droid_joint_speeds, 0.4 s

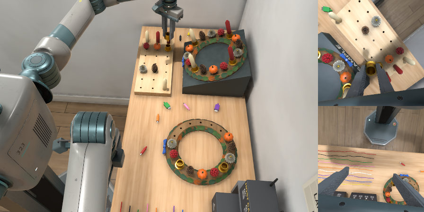R joints 114 30 -73 120 -57 103 -83, 412 -101 378, 0 0 -100, 0 100 0, 128. L joints 89 86 -78 82 -91 100 -122, 467 720 180, 0 0 -100, -88 47 0, 29. Torso joints 743. Base. Camera 578 -341 1091, -9 57 -82, 99 14 -1

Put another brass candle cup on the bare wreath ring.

[0.00, 0.00, 0.00, 0.00, 0.00, 0.00, 0.00, 0.00, 0.29, -0.30, -0.02, 0.04, 0.06, 0.28, 0.61, 1.00, 0.000, 0.000, 0.000, 0.000]
